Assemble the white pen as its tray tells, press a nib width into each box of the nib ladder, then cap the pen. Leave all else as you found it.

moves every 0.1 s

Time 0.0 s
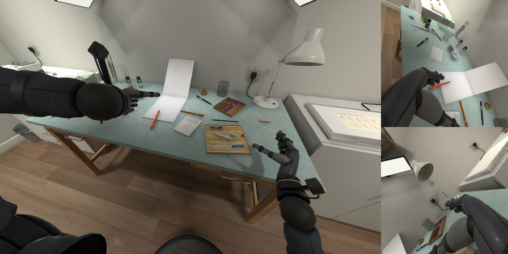C542 R570587327460496591591488540096t515488623i521606624m504606625r487607622l472604602e568634205 L457556353551539577586468459096t515512623i521394624m504394625r487393622l472396602e383512282 E513542

hold
R500498500 L500498500
R500495500e500495500 L500495500e500495500
R500490500e499489499 L500489500e500489500
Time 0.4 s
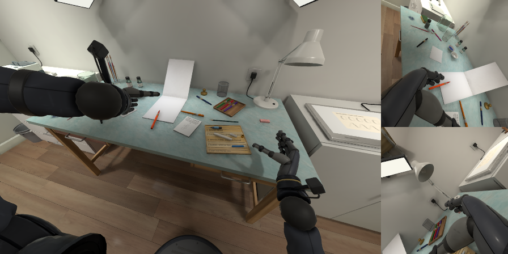C542 R570587327460496591591488540096t515488623i521606624m504606625r487607622l472604602e569635205 L457556353551539577586468459096t515512623i521394624m504394625r487393622l472396602e383513281 E513542

R500485500e499483499 L500484500e500483501
R500480500e500480500 L500480499e500480500
R500475500e502479502 L500476500e500478499
R500473500e503479503 L500474500e500478498
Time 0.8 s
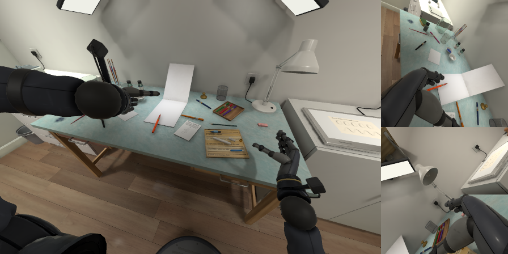C542 R570586327460496591591488540096t515488623i521606624m504606625r487607622l472604602e569635205 L457555353551539577586468459096t515512623i521394624m504394625r487393622l472396602e383513281 E513542

R500476500e501479501 L500476500e500478499
R500478500e500479500 L500477500e500478500
R500479500e500479500 L500478500e500479500
R500480499e500479499 L500480500e500479500
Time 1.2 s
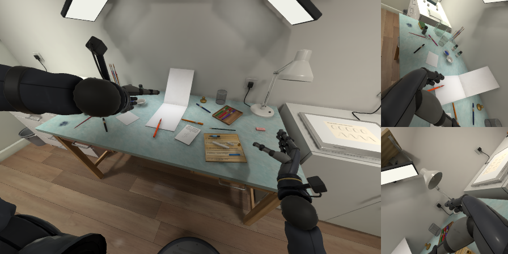C542 R570585327460496591591488540096t515488623i521606624m504606625r487607622l472604602e569635206 L457554353551539577586468459096t515512623i521394624m504394625r487393622l472396602e383513281 E513542

R500480499e500479499 L500480500e500479500
R500480500e499479499 L500480499e500479501
R500479500e499479500 L500479499e500479501
R500478500e500479500 L500479500e500479500
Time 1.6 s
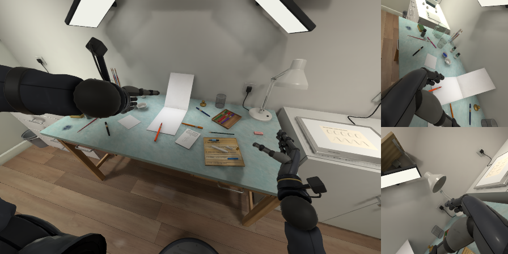C542 R570585327460496591591488540096t515488623i521606624m504606625r487607622l472604602e569635206 L457554353551539577586468459096t515512623i521394624m504394625r487393622l472396602e383513281 E513542

R500478500e501479501 L500478500e500479500
R500478500e501479501 L500478500e500479500
R500480500e499479499 L500480500e500479501
R500479500e499479499 L500480500e500478501
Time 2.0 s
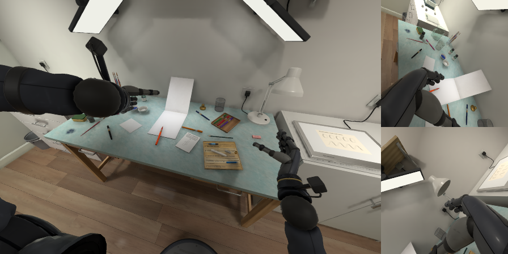C542 R570585327460496591591488540096t515488623i521606624m504606625r487607622l472604602e569635206 L457554353551539577586468460096t515512623i521394624m504394625r487393622l472396602e383513281 E513542

R500479500e500479500 L500479500e500478500
R500479500e500479500 L500478500e500479500
R500479500e500479500 L501478500e500479500
R500480500e499479499 L500480500e500479501
